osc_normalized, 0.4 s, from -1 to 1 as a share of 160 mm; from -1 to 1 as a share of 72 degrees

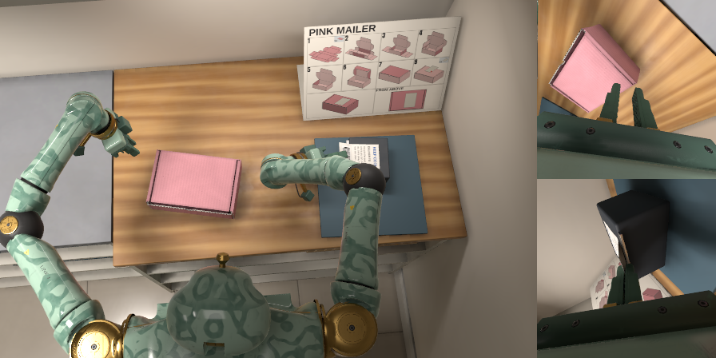R 529 -325 943, 26 -91 -31, 3 33 -94, 0. L 561 232 1027, -6 -29 -95, 92 36 -17, 20. Base. Camera 31 -75 2306, 31 -3 -95, -8 -100 1

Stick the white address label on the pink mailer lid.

[-0.007, -0.041, 0.085, 0.000, 0.000, 0.000, 1.00, 0.000, 0.000, 0.000, 0.000, 0.000, 0.000, 0.64, 0.000, 0.000, 0.000]
